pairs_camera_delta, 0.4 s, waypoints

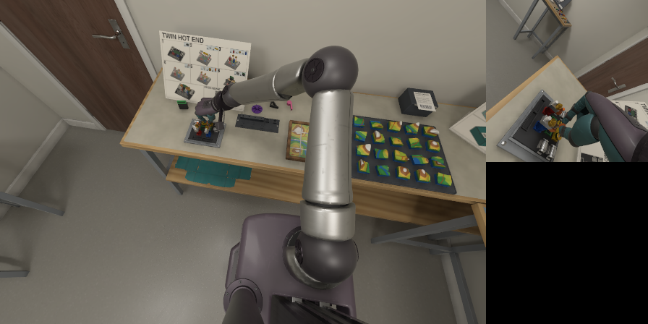R -155 -178 871, -5 25 97, -98 -19 0, 0, tips 15 37 124, 16 55 126, 7 46 63, -10 42 56, -22 42 51. Base. Camera 791, 0 -47 -88

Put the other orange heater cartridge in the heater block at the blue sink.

position x=-1 y=+1 z=+3 rotation rx=-0.1 ry=-0.4 rz=+0.2 grip=+1 thumb thumb_x=+2 thumb_y=+12 thumb_z=-4 index index_x=+2 index_y=-12 index_z=-4 middle middle_x=+0 middle_y=-1 middle_z=+0 ring ring_x=-1 ring_y=+0 ring_z=+0 little little_x=+1 little_y=-1 little_z=+1 | base forward=+0 left=+0 turn_left=+0.0
